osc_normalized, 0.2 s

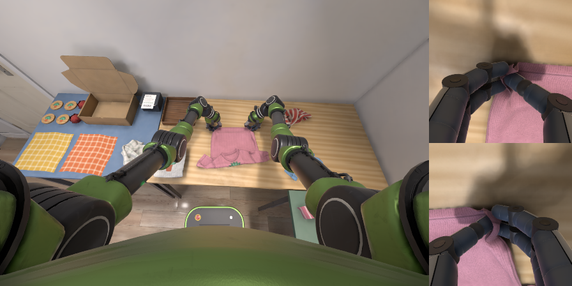R 647 -239 16, -1 0 -100, 0 -100 0, 0, tips 0 -12 143, 12 -1 144, -12 -1 144. L 646 10 16, 0 -1 -100, 1 -100 1, 0, tips 0 13 143, 12 1 145, -12 1 144. Base. Head 0 63. Camera 97 -1 893, 45 0 -89, 0 -100 0

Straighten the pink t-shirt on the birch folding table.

[-0.006, -0.005, 0.024, 0.000, 0.000, 0.000, 1.00, 0.000, 0.000, 0.000, 0.000, 0.000, 0.000, 0.000, 0.000, 0.000, -0.006, 0.000, 0.025, 0.000, 0.000, 0.000, 1.00, 0.000, 0.000, 0.000, 0.000, 0.000, 0.000, 0.000, 0.000, 0.000, 0.000, 0.000, 0.000, 0.000, 0.000]
